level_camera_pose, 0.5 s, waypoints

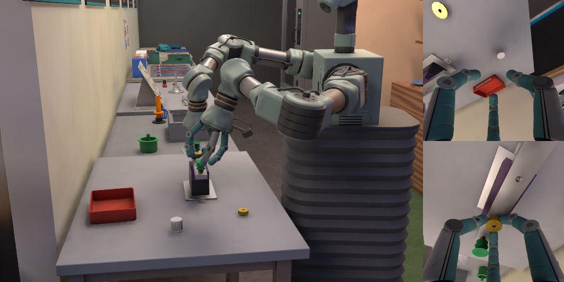R -51 459 1524, -1 99 10, -100 -1 -1, 29, tips 0 -21 146, 18 11 148, -21 12 147. L -30 389 1237, -39 92 -8, 12 -4 -99, 54, tips 0 35 147, 30 -17 146, -30 -17 146. Base. Camera 579, 0 27 96, 100 1 0
R487615631499599510400499499029t500500500i500500500m500500500 L493597559461592492512496401054t500500500i500500500m500500500 B500500500

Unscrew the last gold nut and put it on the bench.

R487614631499599511454490588041t500493500i507503499m496502499 L492597559461592492512496401054
